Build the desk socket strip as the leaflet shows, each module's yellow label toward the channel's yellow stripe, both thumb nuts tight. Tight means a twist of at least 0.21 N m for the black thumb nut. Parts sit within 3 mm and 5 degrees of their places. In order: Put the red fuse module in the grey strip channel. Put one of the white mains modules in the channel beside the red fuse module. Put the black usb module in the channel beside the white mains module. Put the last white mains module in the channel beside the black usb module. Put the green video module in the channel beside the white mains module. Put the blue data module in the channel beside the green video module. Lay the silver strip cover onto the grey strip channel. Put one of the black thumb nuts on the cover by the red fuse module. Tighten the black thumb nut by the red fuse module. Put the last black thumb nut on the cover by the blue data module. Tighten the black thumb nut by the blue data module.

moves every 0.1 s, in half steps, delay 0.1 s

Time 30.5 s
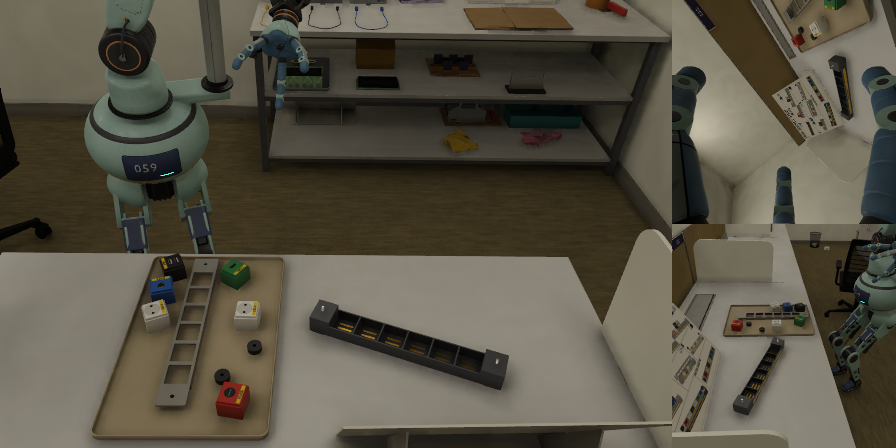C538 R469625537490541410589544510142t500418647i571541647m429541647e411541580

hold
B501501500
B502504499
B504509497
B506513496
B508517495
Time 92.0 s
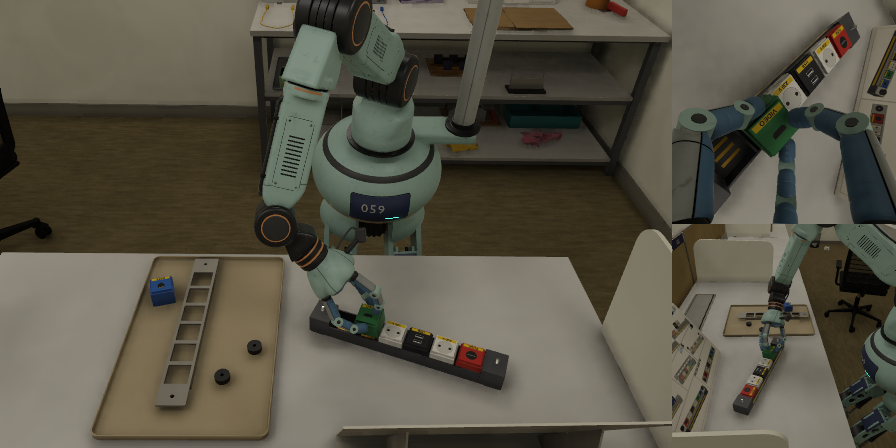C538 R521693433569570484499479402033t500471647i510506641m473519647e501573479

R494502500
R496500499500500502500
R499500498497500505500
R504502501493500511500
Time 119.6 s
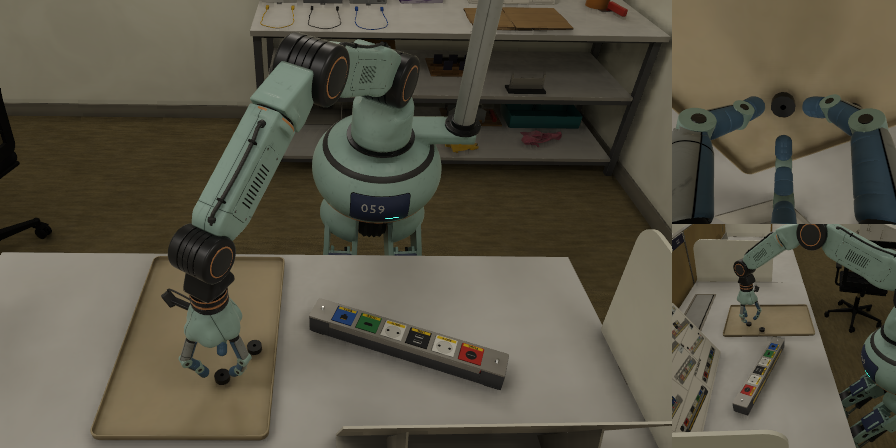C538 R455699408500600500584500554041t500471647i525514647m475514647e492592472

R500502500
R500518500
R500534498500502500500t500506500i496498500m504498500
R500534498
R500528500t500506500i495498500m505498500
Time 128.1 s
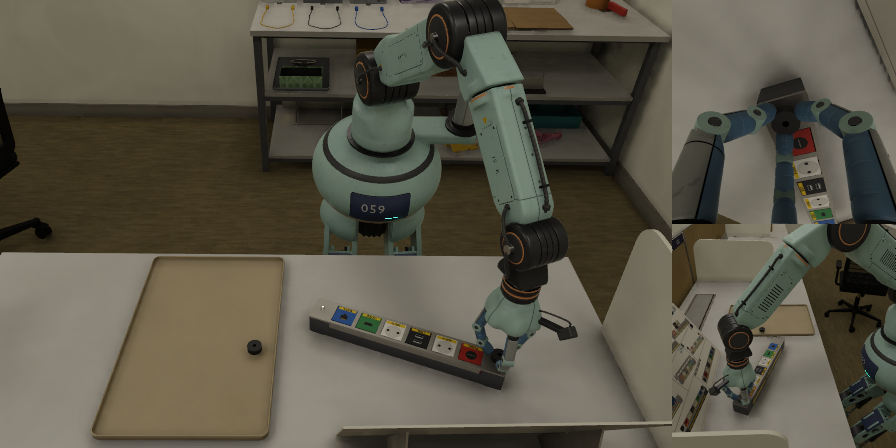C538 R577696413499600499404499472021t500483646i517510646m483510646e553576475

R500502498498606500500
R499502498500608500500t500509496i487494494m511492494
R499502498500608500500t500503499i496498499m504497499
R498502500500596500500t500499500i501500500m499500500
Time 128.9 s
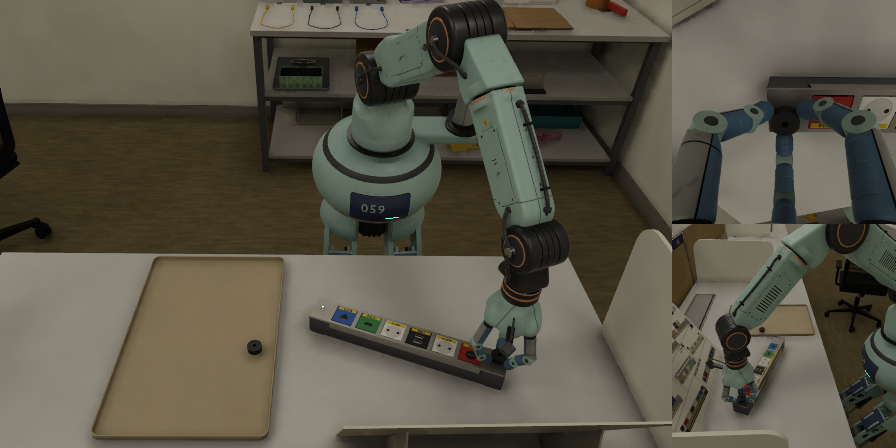C538 R576696413499600500433499574028t500480647i520511646m480512646e553577474

R498500501500392498500t500497500i499500500
R498500500500392500500i500499500
R500500500500390502500i501500500m499500500
R502500500500392502500
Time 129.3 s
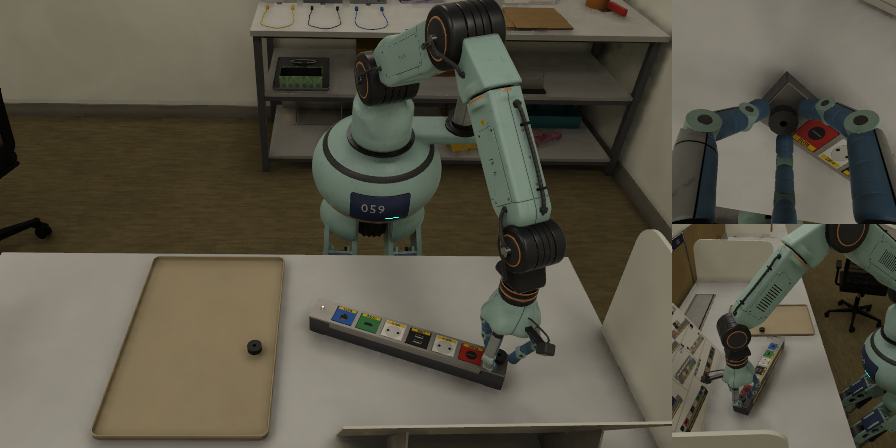C538 R576696413500600500400500496033t500475647i521512646m479513646e553577474

R500500500502392500500
R500500500502394500500
R500500500500392500500
R500500500500390500500
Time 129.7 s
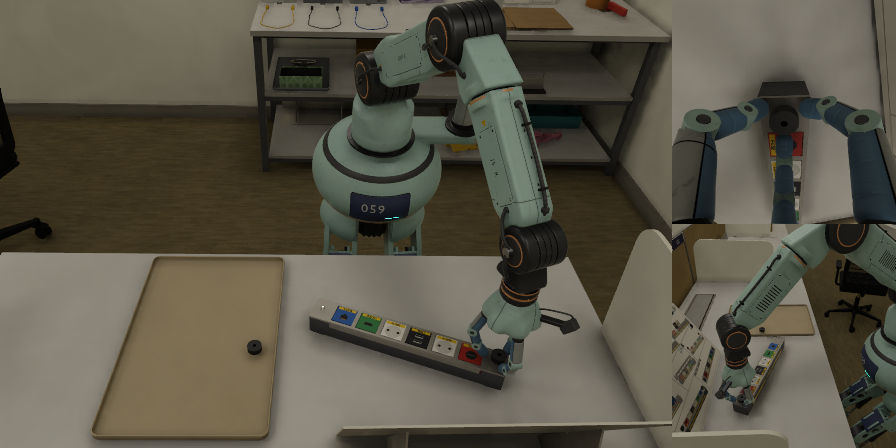C538 R576696413500600501427500432034t500475647i522512646m478513646e553577474

R500500500500392500500
R500500500500390500500
R500500500500392502500
R500500500500392502500
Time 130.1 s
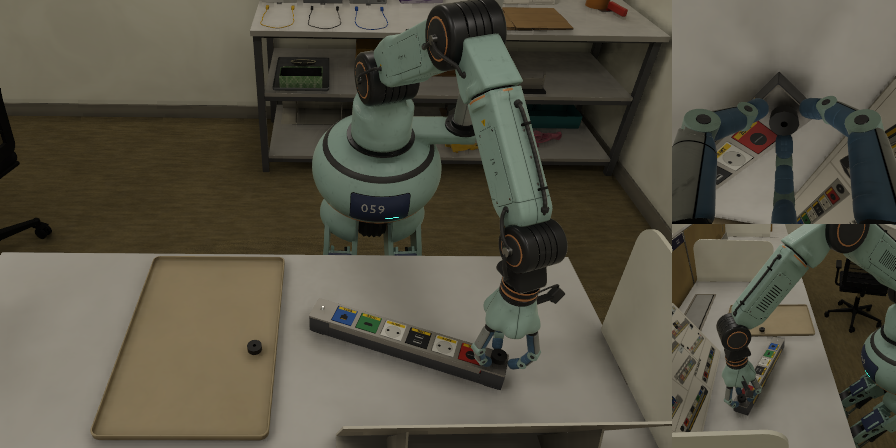C538 R576696413500600500510500401034t500475647i522512646m478513646e553577474

R500500500500392500500
R500500500500392500500
R500500500500392502500
R500500500500392502500
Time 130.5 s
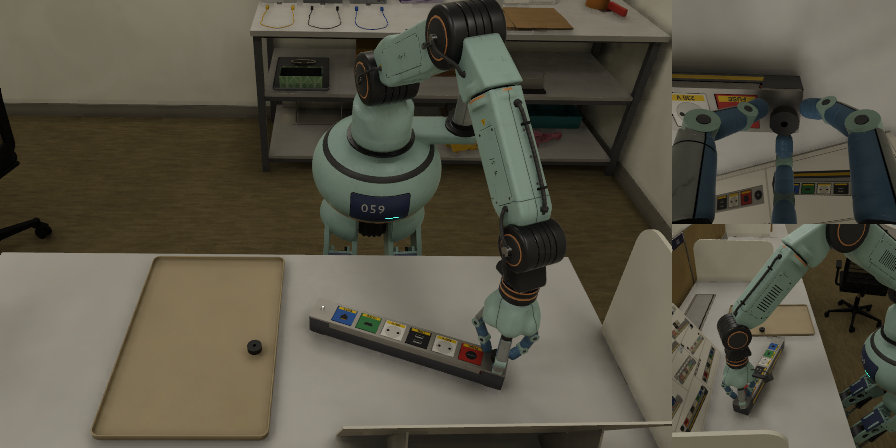C538 R576696413500600500573500431034t500475647i522512646m478513646e553577474

R500500498501390502500
R500500498502392500500
R500500500500390500500
R500500502500392500500
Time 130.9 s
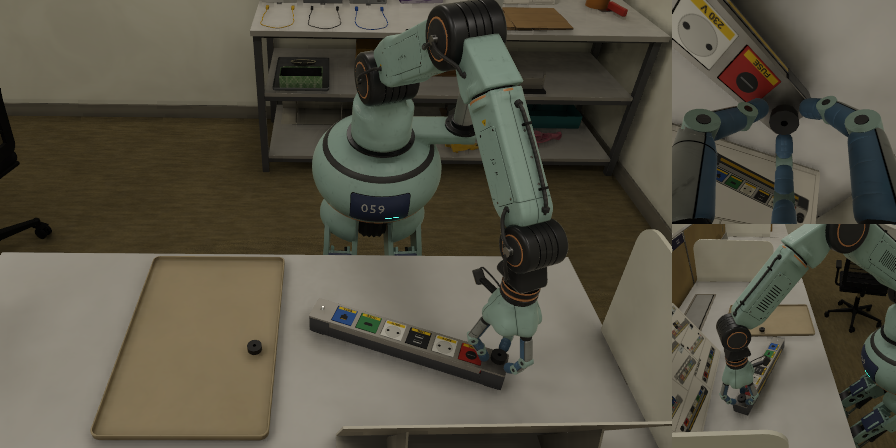C538 R576696413500600500600500506034t500475647i522512646m478513646e553577474

R500500502500392502500
R500500500500394502500
R500500500500394500500
R500500500500394500500t500505500i496498500m504498500
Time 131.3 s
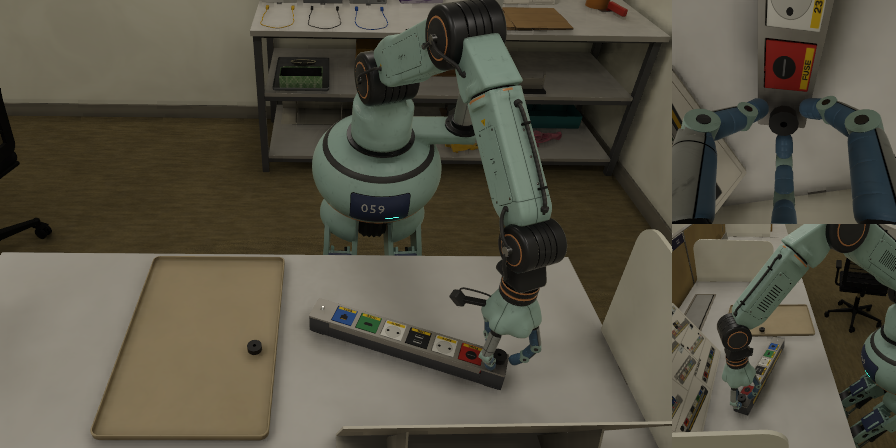C538 R576696413500600500564500577034t500475647i522512646m478513646e553577474

R500500500500390500500
R500500500500396500500t500505500i496498500m504498500
R500500500500436500500t500506500i496498500m504497500
Rt500501499i496498500
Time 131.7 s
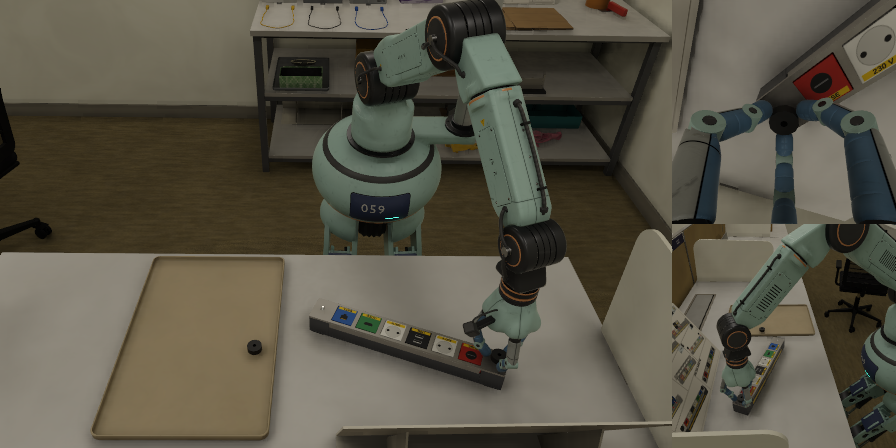C538 R576696413501600500490500600026t500479647i518511646m482511646e553577474

Rt500502499i499499500m501500500
R500502500500500500500t500507497i494496497m507497497
Rt500512495i488493493m512493493
R500500500500508500500t500514494i485490491m516491491
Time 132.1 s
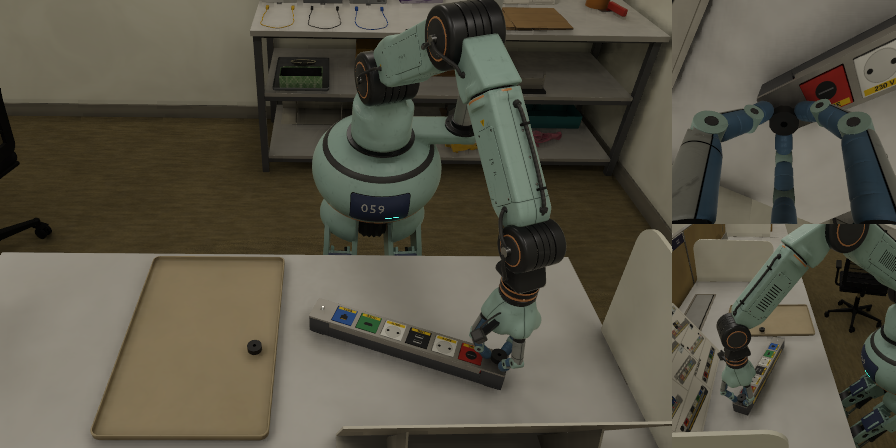C538 R576696413501600500480500598023t500481647i517510647m483510647e553577474

R500500500500544500500
R500500500500584500500i486491492
R500498500500602500500m514491492
R500498500500606500500i485492492
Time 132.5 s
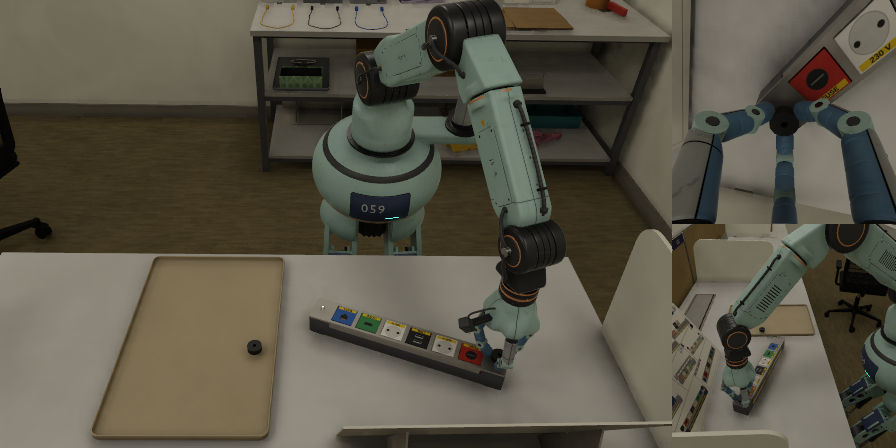C538 R576697413500600500522500597021t500482647i517509646m484510646e553577474

R500500500500604500500
R500498500500606500500
R500498500500606500500
R500500500500606498500
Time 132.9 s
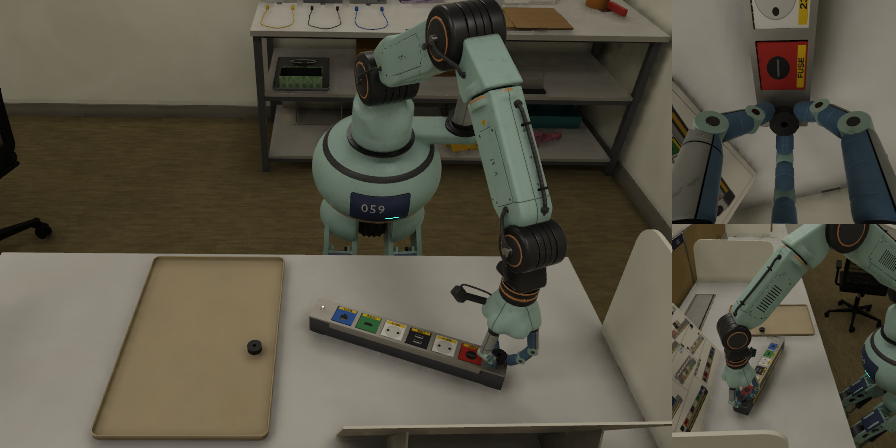C538 R576697413500600500590500544021t500482646i517509646m484510646e553577474

R500498500499604498500
R500498500500606500500
R502498500500604500500
R500498500500606500500i484493492m513490492
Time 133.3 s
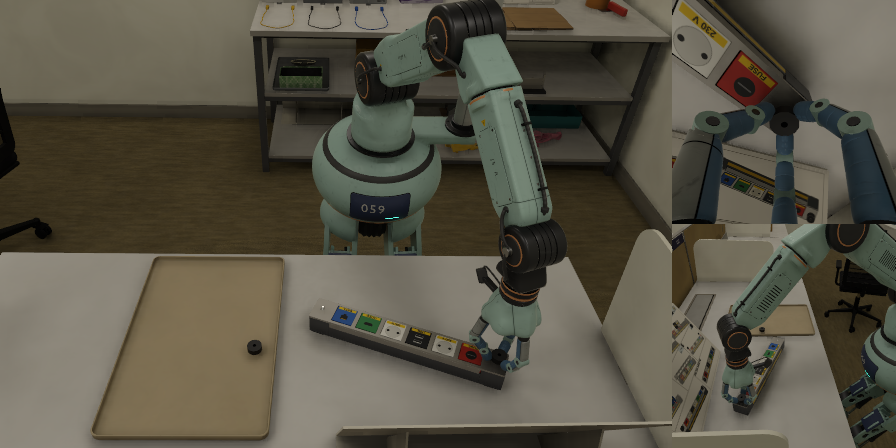C538 R576697413500600500597500477021t500482647i517509646m484510646e553577474

R500498500500606498500
R500498500500604498500
R500498498498606500500
R500498498498604500500
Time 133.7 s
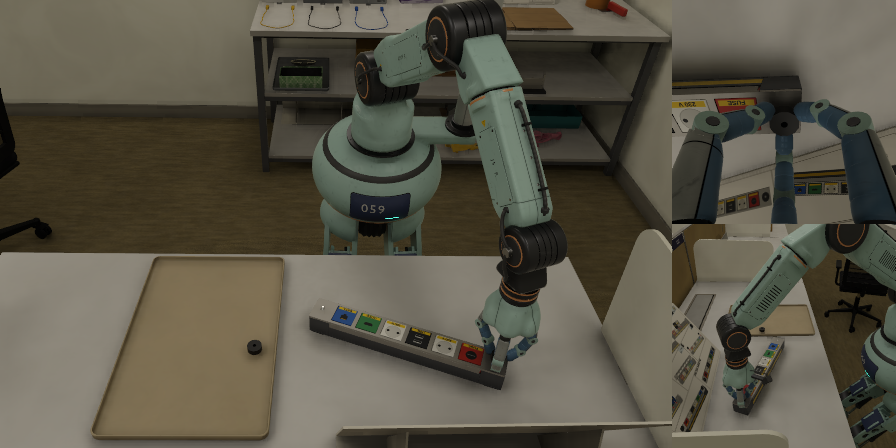C538 R576697413500600500552500414021t500482647i516510646m484510646e553577474

R500498500500606500500
R500498500500606498500
R500498500500606500500
R498498500500604500500
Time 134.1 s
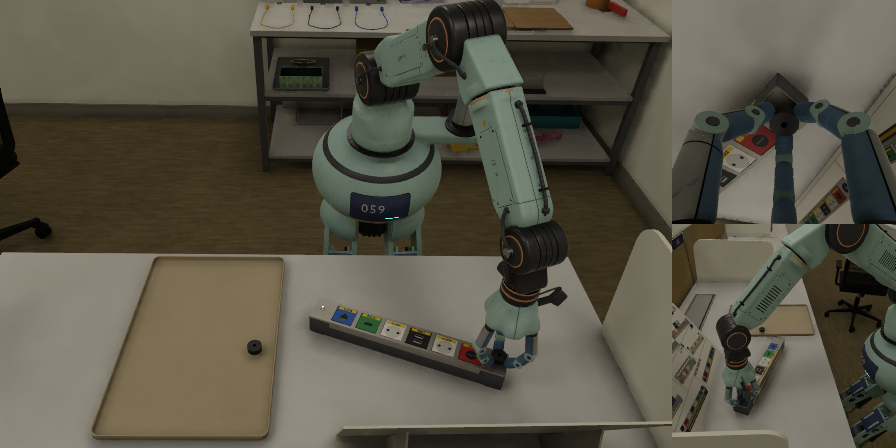C538 R577697413500600501466500406022t500482647i516510646m483510646e553577474

R500498500498604500500
R500498500498606500500
R498498500500606500500
R498498500500606500500
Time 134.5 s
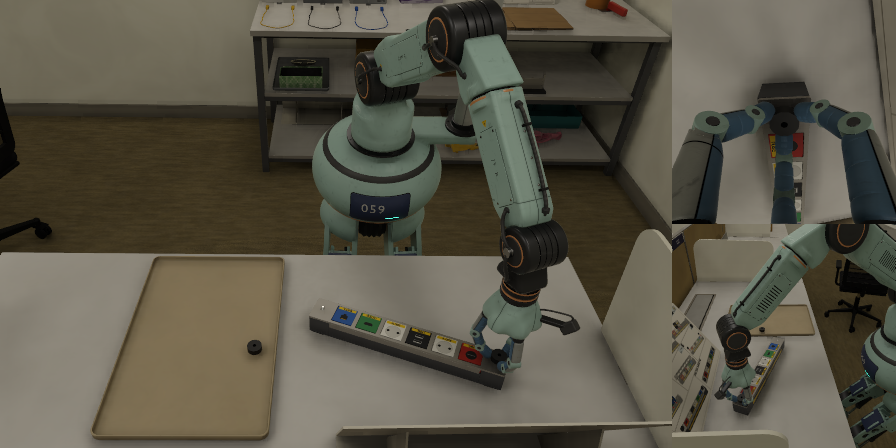C538 R577697413500600500414500449022t500482647i516510646m483510646e553577474

R500498500500606500500
R500498500498604500500
R500498500498606500500
R500498502500606500500t500510496i489493495m511493495
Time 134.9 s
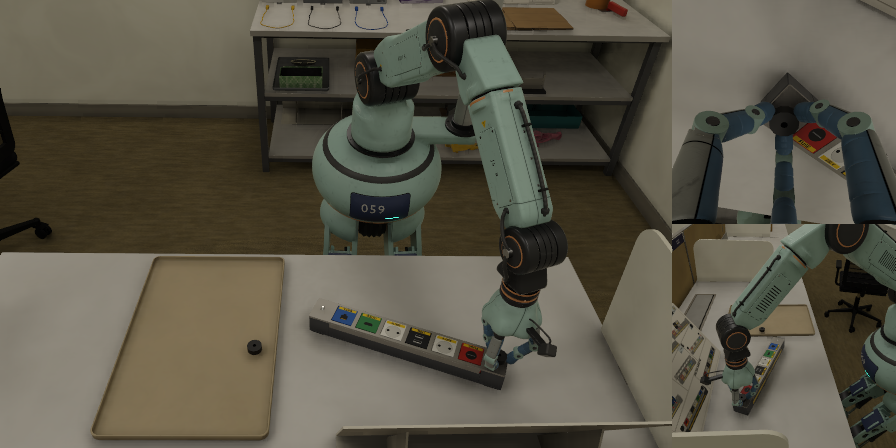C538 R576697413500600500406500535022t500482646i516510646m483510646e553577474

R500498502500606498500t500503499i496498499m504497499
R500498500500590500500t500499500i501501500m499500500
R500498500500520500500t500497500i502502500m497501500
R500500500500440500500t500496499i503502499m496502499
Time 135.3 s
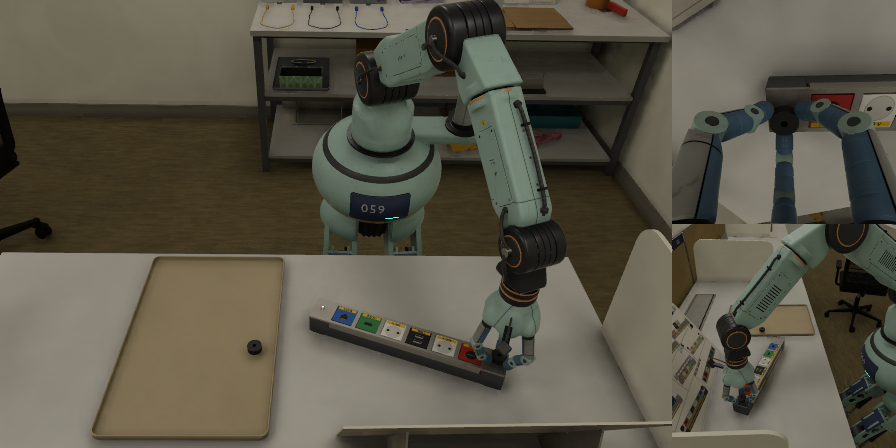C538 R576696413500600500437500577026t500480647i518511647m482511647e553577474

R500500500500400500500
R500500500500394500500t500497500m499501500
R500500500500394502500
R500500502500394502500i501500501
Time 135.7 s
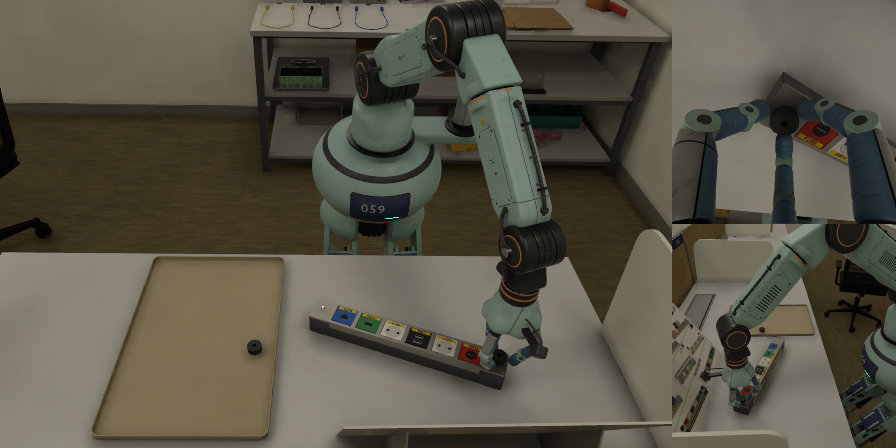C538 R576696413500600500402500522031t500476646i520512646m479512646e553577474

R500500502500394500500
R500500500500394500500
R500500498500396500500m499500500
R500500500502396500500
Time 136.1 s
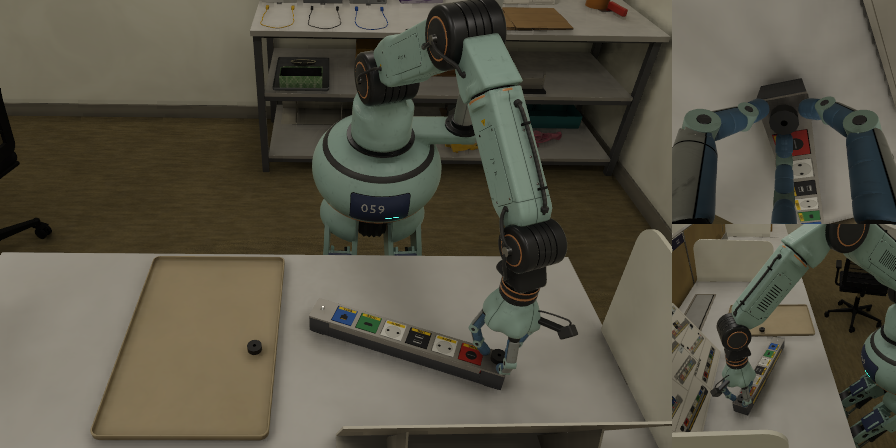C538 R576696413500600500416500446032t500476647i521512647m479512646e553577474

R500500500501394502500
R500500500500394502500
R500500500500396500500
R500500500500394500500
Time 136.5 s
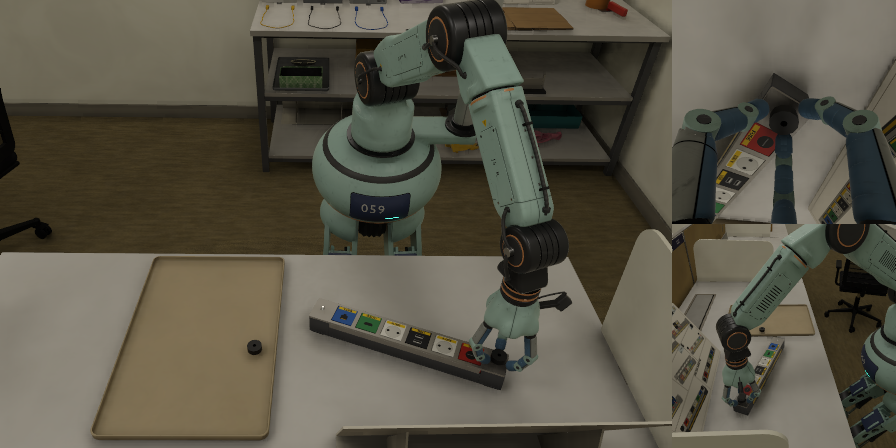C538 R576696413500600500489500401033t500476647i521512647m479512646e553577474

R500500500500394500500
R500500500500394500500
R500500500500394502500
R500500500500396502500
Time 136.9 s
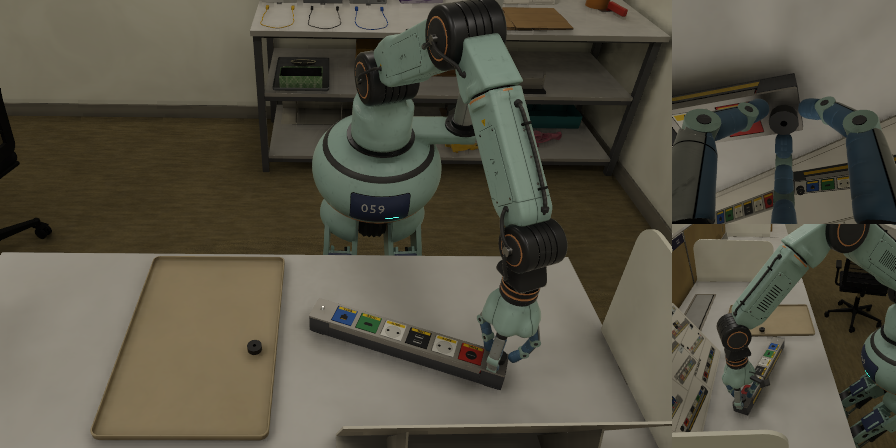C538 R576696413500600500556500417033t500476647i521512647m479512646e553577474

R500500500502396500500
R500500500502394500500
R500500500500394500500
R500500500500394500500
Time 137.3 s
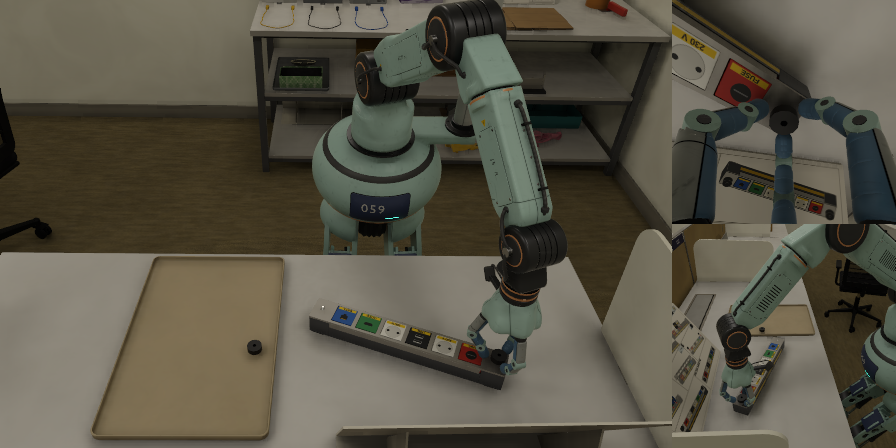C538 R576696413500600500599500490033t500476647i521512647m479512646e553577474

R500500500500394502500
R500500500500396502500
R500500500500396500500
R500500500500394500500
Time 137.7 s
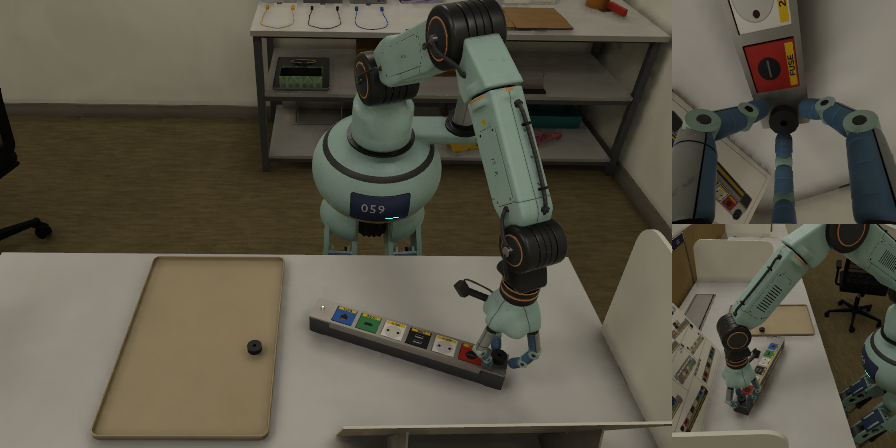C538 R576696413500600500577500564033t500476647i521512647m479512646e553577474

R500500500500394500500
R500500500500396500500t500505500i495497500m504498501
R500500500500396500500
R500500500500402502500t500505500i495497500m504498500
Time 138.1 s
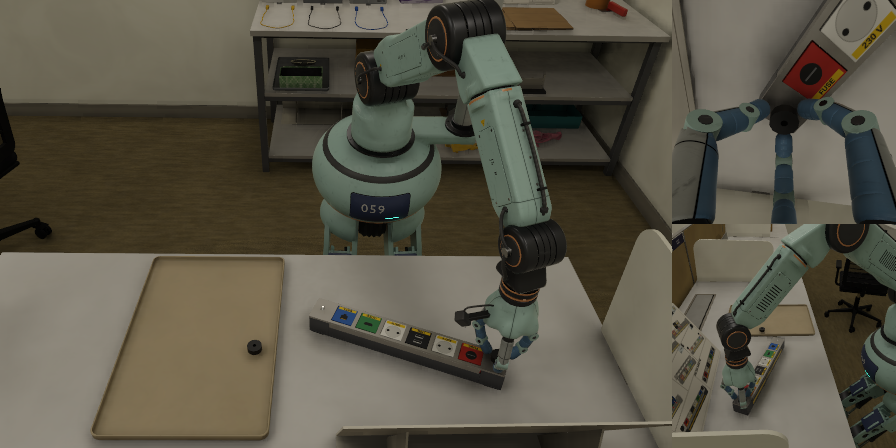C538 R576696413501600500518500598028t500478647i519511647m480511647e553577474

R500500500500438500500t500501500i499499500m505497500
R500500500500478500500i500500499m505497499
Rt500505498i493495496m506497497
Rt500510496i488492494m510495494
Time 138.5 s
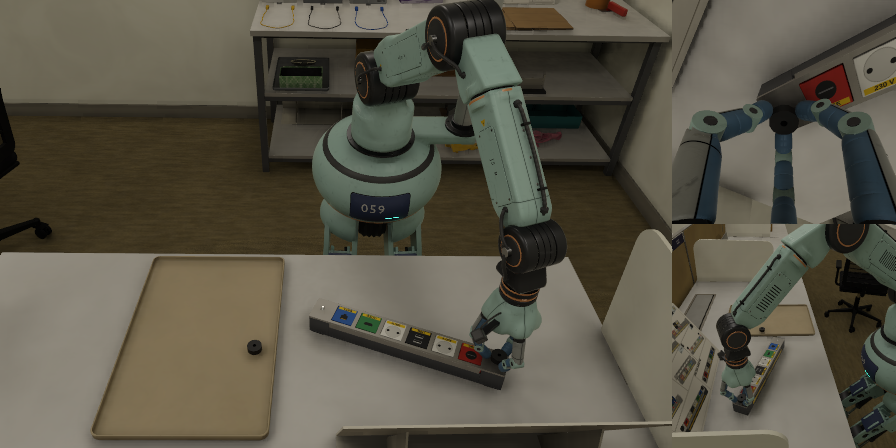C538 R576696413500600500481500598025t500479647i518511647m483510648e553577474

R500500500500508500500t500510496i487491494m511494494
R500500500500544500500
R500500500500584500500
R500500500500600500500t500510496m511493495
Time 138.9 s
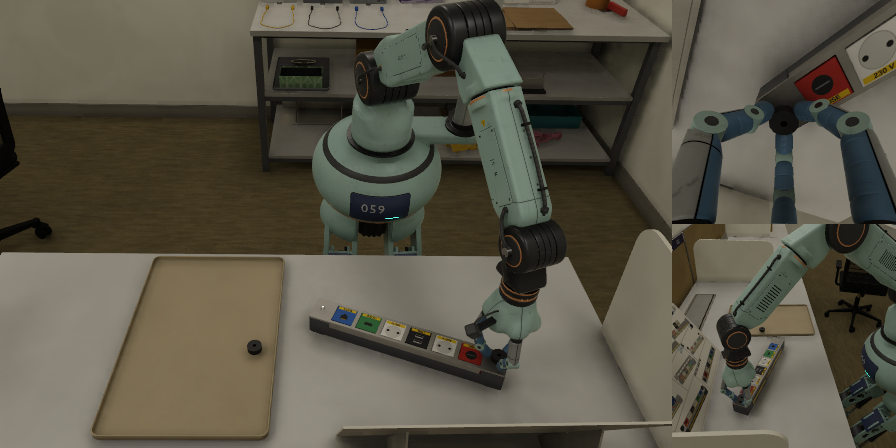C538 R576697413500600500503500600022t500481647i516509647m483510646e553577474

R500500500498606500500t500511495i486492493m513492493
R500498500498604500500t500512494i484491491m514491492
R500498500500604498500t500513494i483490491m515491492
R500500500500606498500
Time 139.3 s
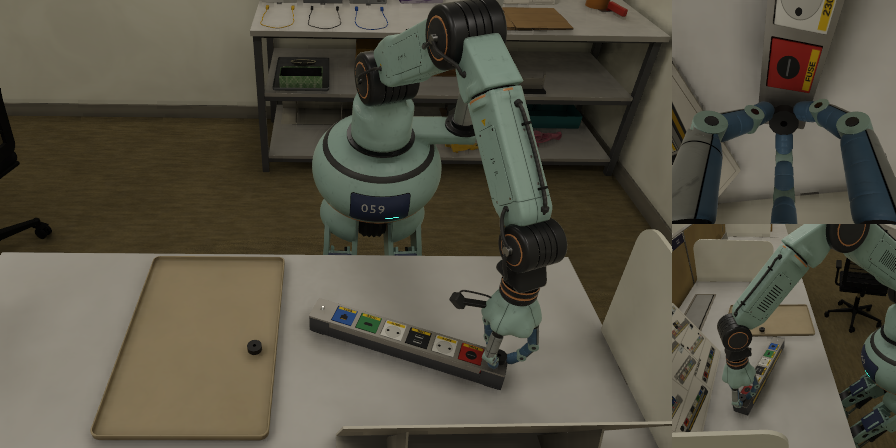C538 R576697413500600499573500568022t500481646i516509647m484510646e553577474

R500498500500604500500
R500498500500604500500
R500500500500604498500
R500498500500606498500
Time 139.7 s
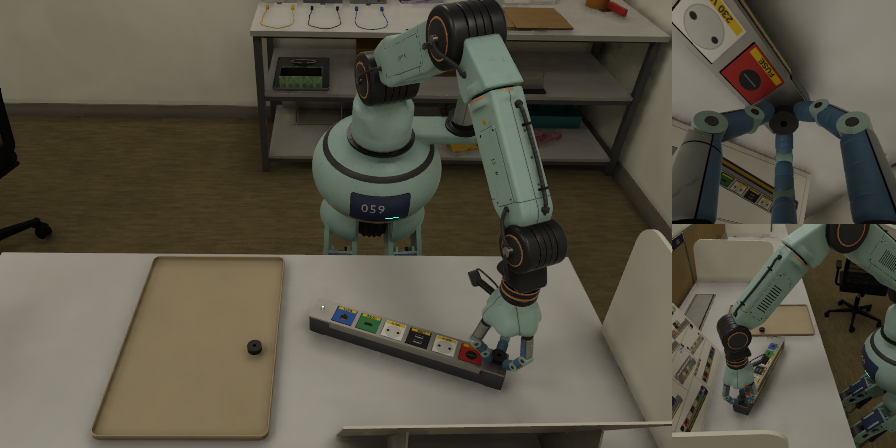C538 R576697413500600500600500496021t500481646i516509647m484510646e553577474

R500498500500604500500
R500498500500604500500
R500498500500606500500
R500498500500606500500
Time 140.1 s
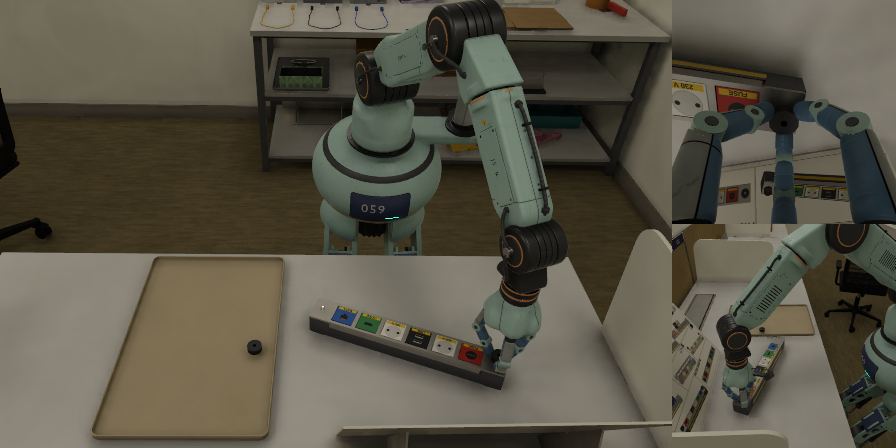C538 R576697413500600500560500420021t500481646i516509647m484510646e553577474

R500498500498606500500
R500498500498606500500
R500498500500606498500
R500498500500606498500
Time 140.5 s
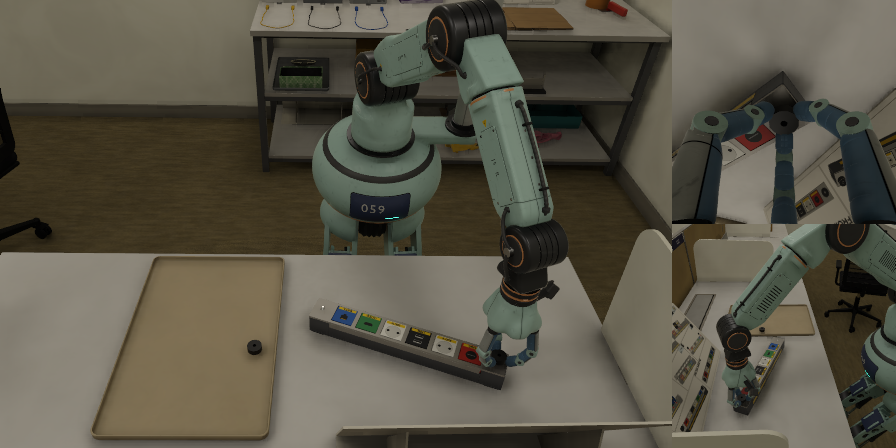C538 R576697413500600500485500401021t500481646i516509647m484510646e553577474

R500498500500606500500
R500498500500604500500
R500498500500604500500
R500498500498606500500i483491491m514490492
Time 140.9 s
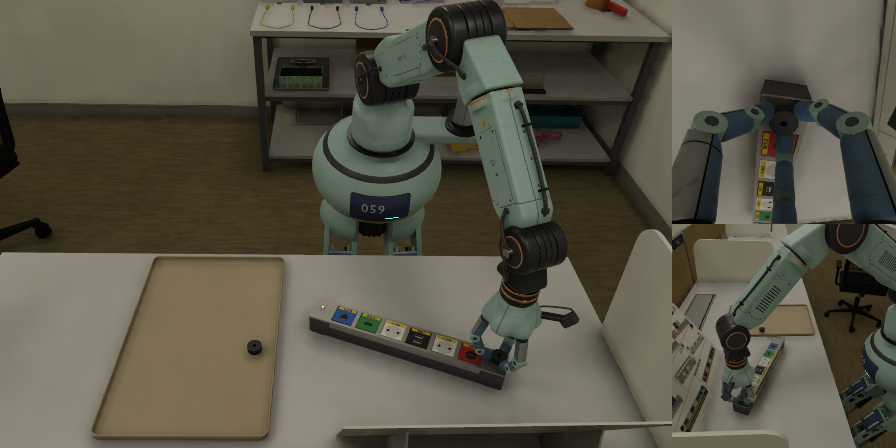C538 R576697413500600501419500441021t500481646i516509647m484510646e553577474

R500498500498606500500
R500498500500606500500
R500498500500604500500
R500498500500604500500
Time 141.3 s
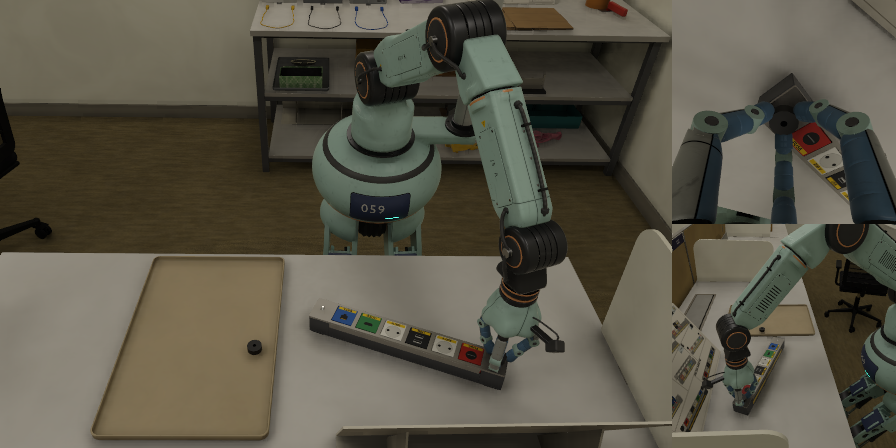C538 R576697413500600501400500507021t500481646i516510647m483509646e553577474

R500498500500604498500t500510496i488493494m511493494
R500498500500604500500t500503498i496497498m504497498
R500498500500592500500t500499500i501500500m499500500
R500498500500516500500t500497500i503502500m497501500
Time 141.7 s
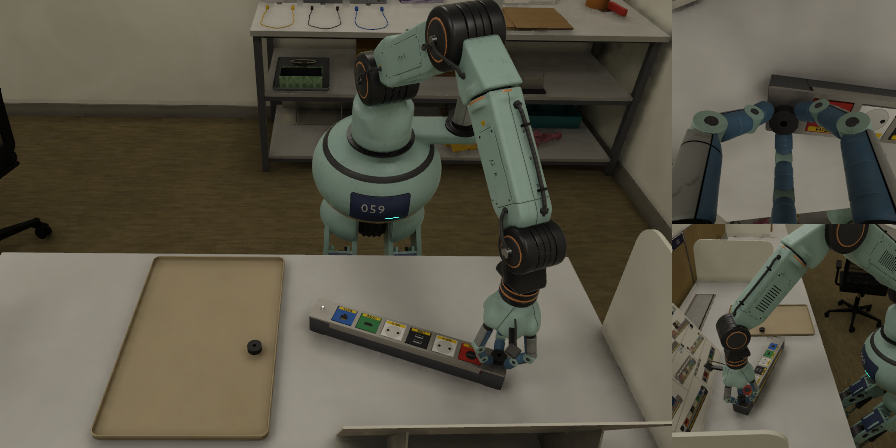C538 R576697413500600501433500574023t500480646i517510647m483510647e553577474

R500498500500440500500t500496500i503502500m496502500
R500500500500402500500
R500500500500396500500i502501500
R500500500500394500500
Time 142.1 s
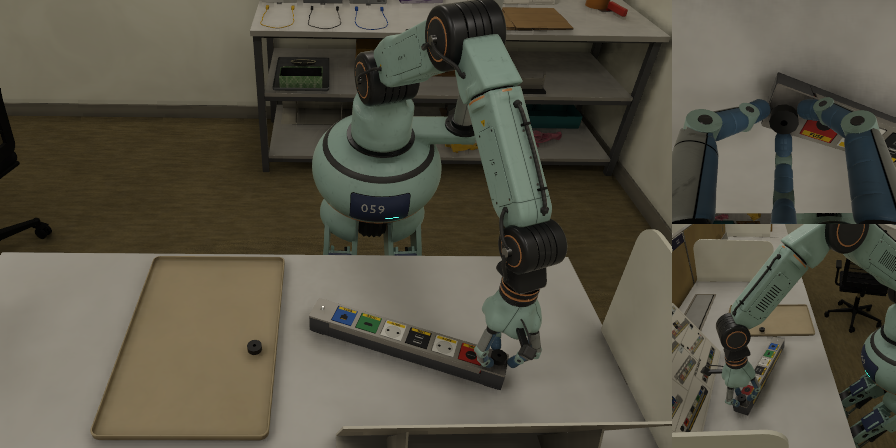C538 R576696413500600501405500532031t500476646i520512647m479512647e553577474

R500500500500394500500
R500502500500394502500
R500500500500394502500
R500500500500394500500
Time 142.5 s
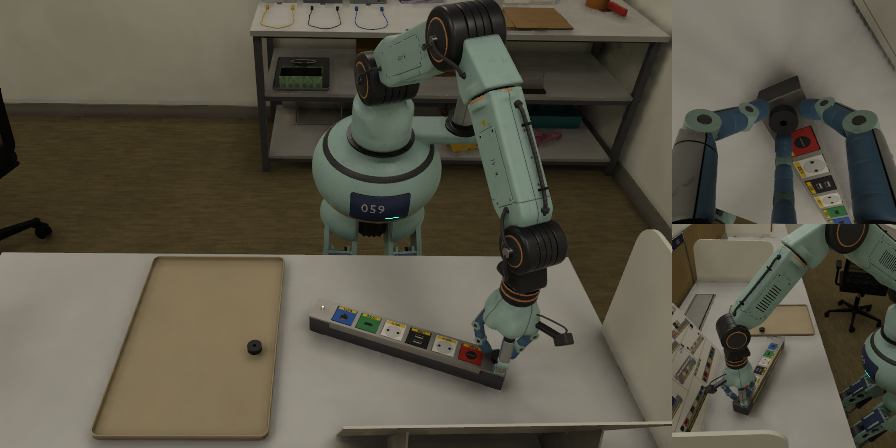C538 R576696413500600500407500463032t500476646i521512647m479512647e553577474

R500500500500394500500
R500500500500394500500
R500500500500394500500
R500500500501394502500
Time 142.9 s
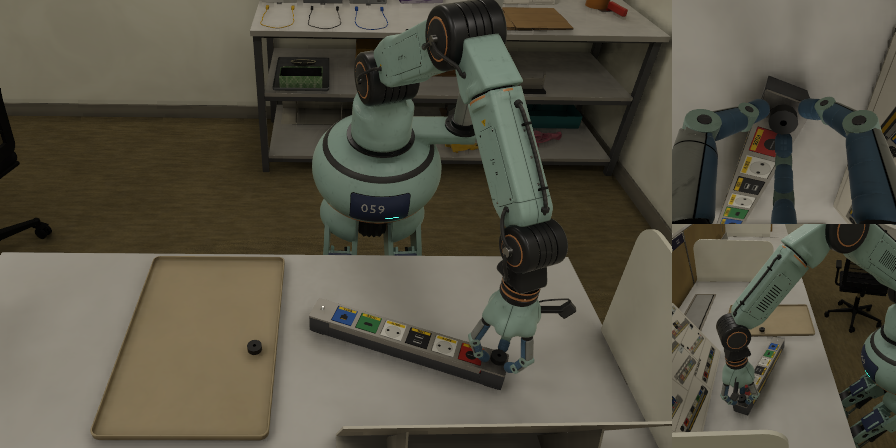C538 R576696413500600500461500408032t500476646i521512647m479512647e553577474

R500500500501396502500t500499500
R500500500500394500500
R500500500500394500500
R500500502500396500500
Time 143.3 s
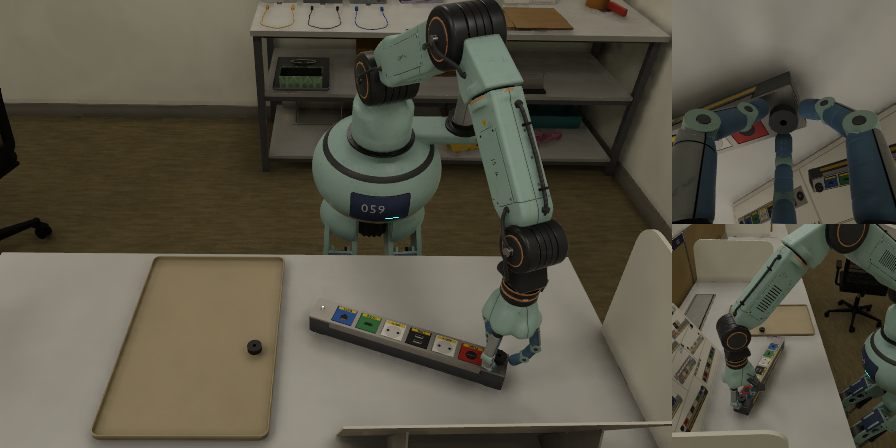C538 R576696413500600500538500407033t500475646i521512647m479512647e553577474

R500500500500394500500
R500500500500396502500
R500500500500394502500
R500500500500394500500
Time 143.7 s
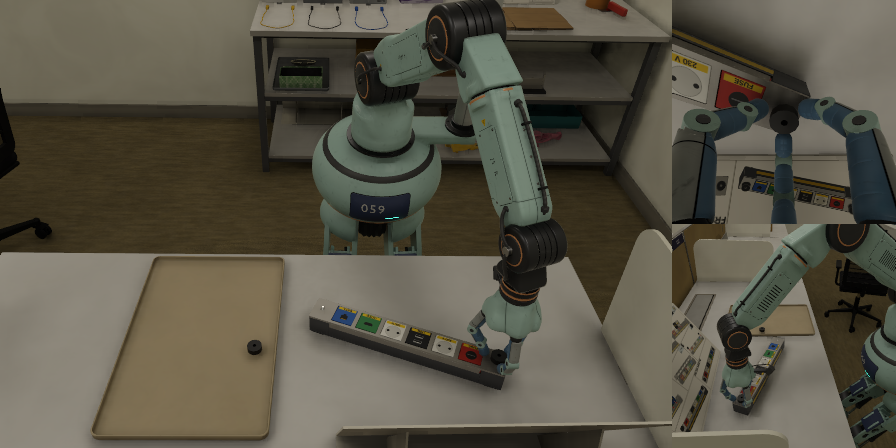C538 R576696413500600499592500462033t500475646i521512647m479512647e553577474

R500500500500396500500
R500500500500396502500
R500500500500396502500
R500500500500396500500
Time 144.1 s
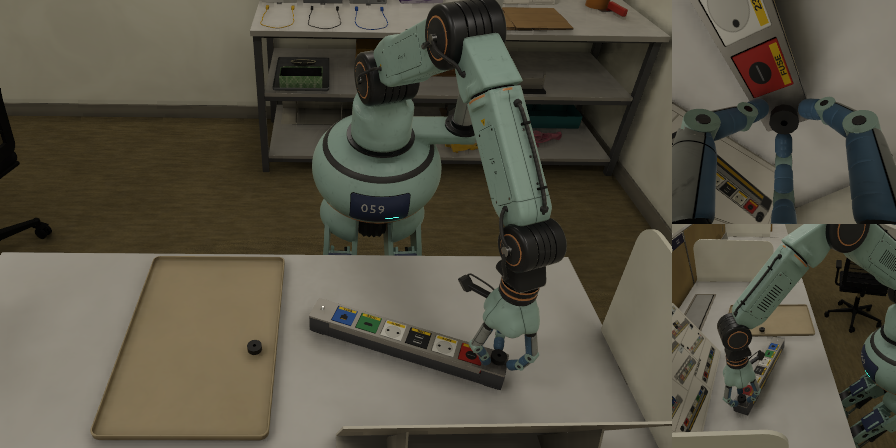C538 R576696413500600499588500548033t500475646i521512647m479512647e553577474

R500500500500396500500
R500500500500396502500
R500500500500394502500t500505500i495497500m505498500
R500500500500394500500
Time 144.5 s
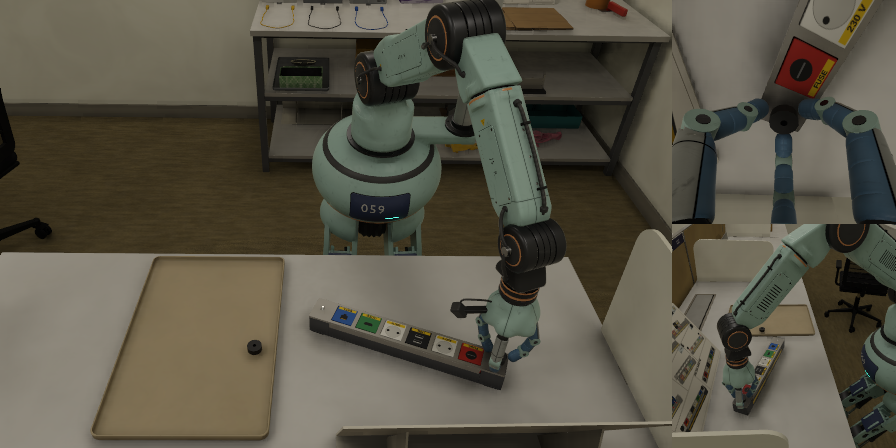C538 R576696413500600500537500593032t500475646i521512647m479512647e553577474

R500500500500402500500t500505500i495497500m505497500
R500500500500438500500t500501500i499499499m505497500
Rt500504498i494496497m506497497
Rt500509496i488492493m512495494
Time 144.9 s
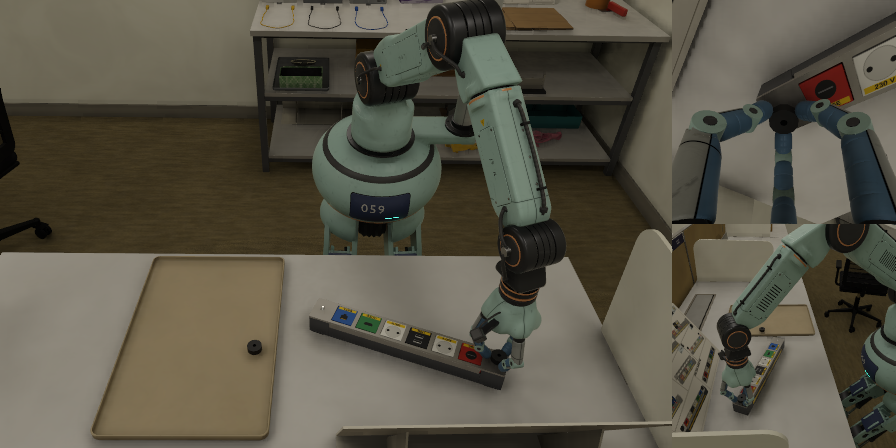C538 R576696413501600500481500598024t500479647i517511647m483509648e553577474

Rt500511495i485490492m514494492
R500500500500508500500t500508496i489492494m511495494
R500498500500544500500i489492494
R500498500500582500500i488492494m511495494
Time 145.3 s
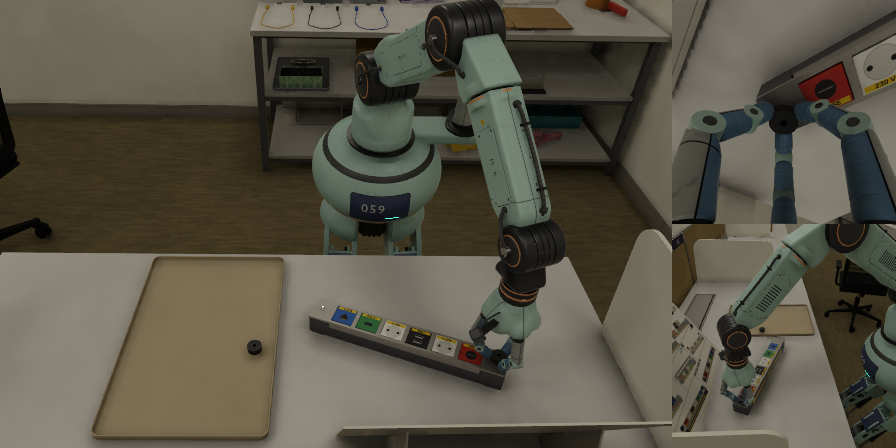C538 R576697413501600500487500599022t500481646i516509646m484509646e553577474

R500498498500602500500t500509496i487492493m512494494
R500498500500604500500t500510496i485492492m513493493
R500498500500606500500t500511495i484491491m514491492
R500498500500606500500
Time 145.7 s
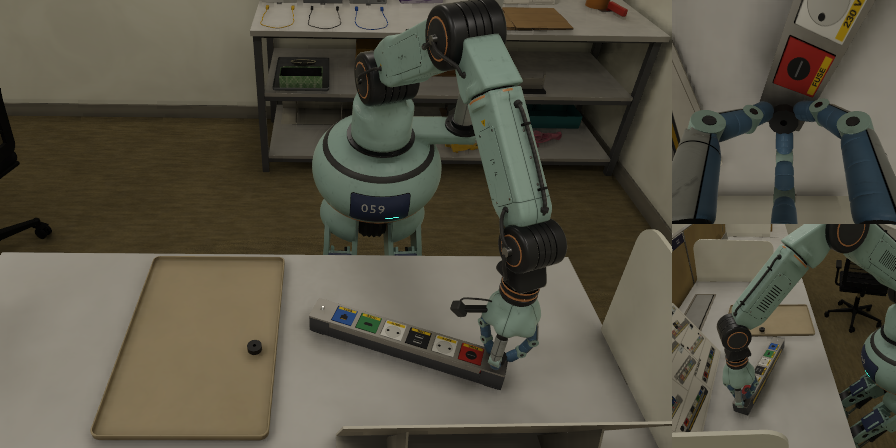C538 R577697413500600500558500582022t500481646i517509646m484510646e553577474

R500498500500606500500
R498498500500606500500
R498498500499604498500
R500498500499604498500
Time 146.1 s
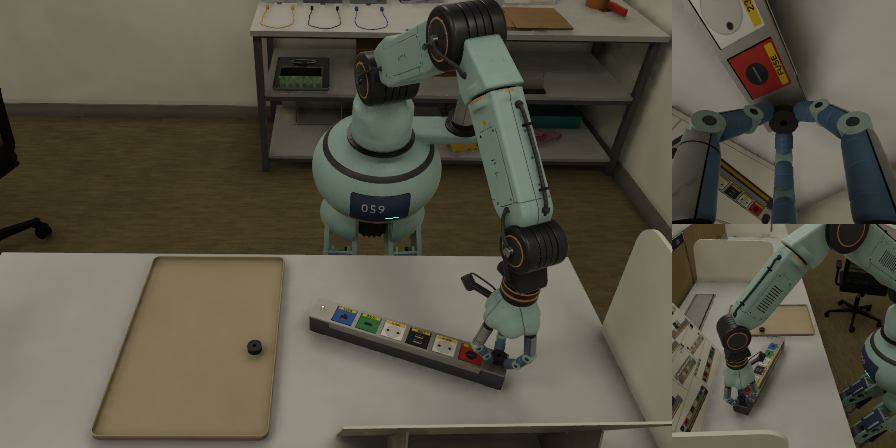C538 R576697413500600500600500506022t500481646i516509646m484509646e553577474

R500498500500606500500
R500498500500608500500
R500498500500606500500
R500498500500606498500
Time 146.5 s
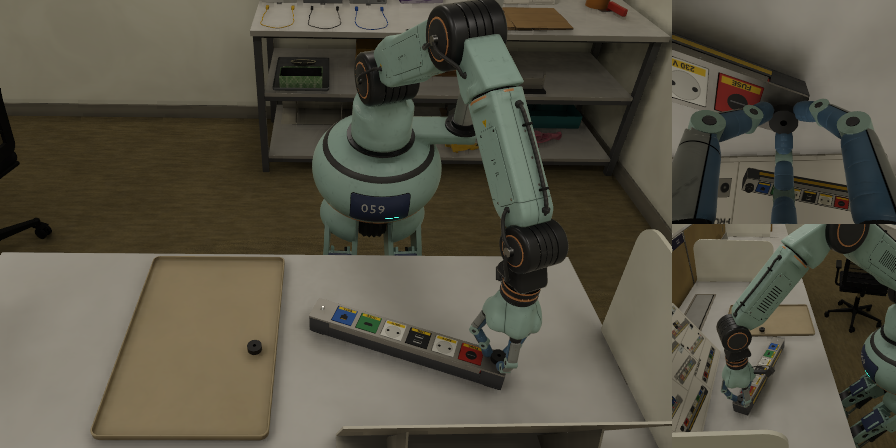C538 R576697413499600500575500434022t500481646i516509646m484509646e553577474

R500498500500608498500
R500498502500604500500
R500498502500604500500
R500498500498606500500
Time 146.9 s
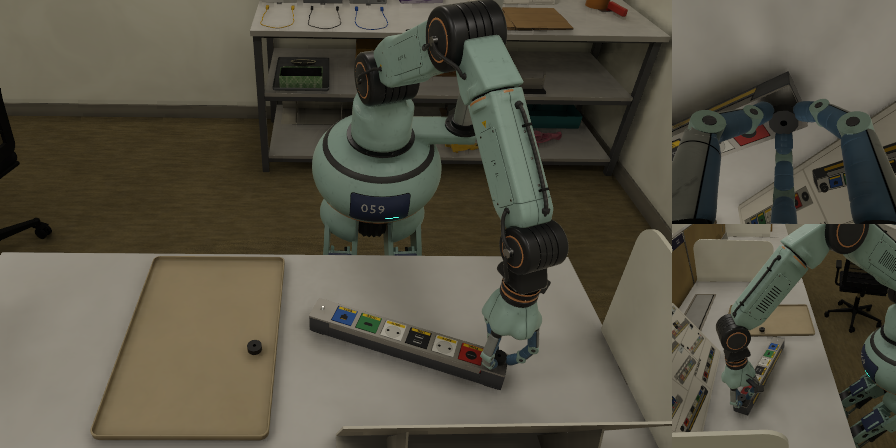C538 R576697413499600500514500401022t500481646i516509646m484509646e553577474

R500498500498604500500
R500498500500604498500
R500498500500604498500
R500498500500604500500
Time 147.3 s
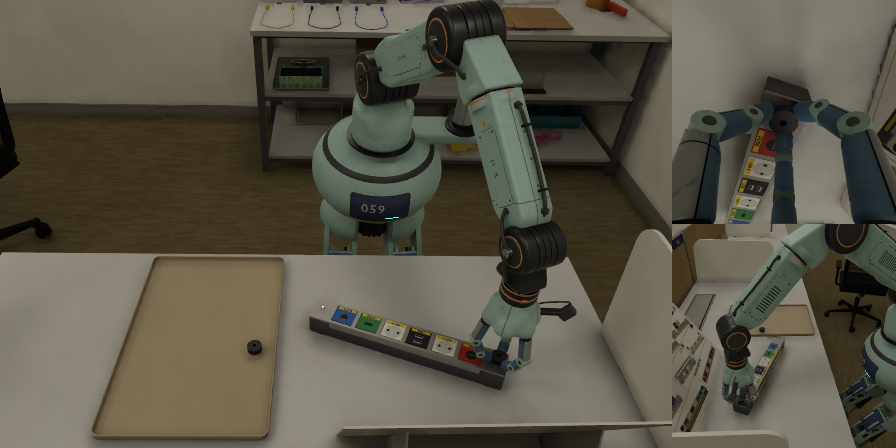C538 R576697413500600501432500427022t500481646i516509646m484509646e553577474

R502498500500606500500
R502498500500606500500
R500496500498606500500
R500496500498604500500
